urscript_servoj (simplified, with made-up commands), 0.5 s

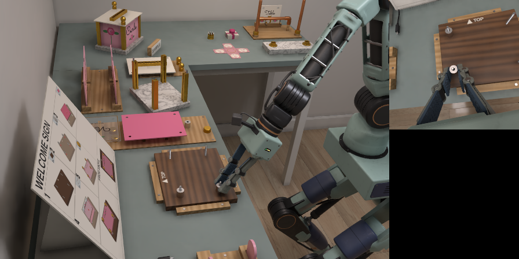R joints 9 14 32 123 -47 20 -125, 535 139 47, 52 5 -85, 10 -99 1, 18. Torso joints 187. Base. Camera 823 893 761, -21 -80 -57, -97 21 6
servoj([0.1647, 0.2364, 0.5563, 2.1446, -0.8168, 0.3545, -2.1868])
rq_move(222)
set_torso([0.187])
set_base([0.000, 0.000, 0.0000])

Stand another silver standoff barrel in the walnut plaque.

servoj([0.1650, 0.2437, 0.5563, 2.1443, -0.8174, 0.3553, -2.1868])
rq_move(196)
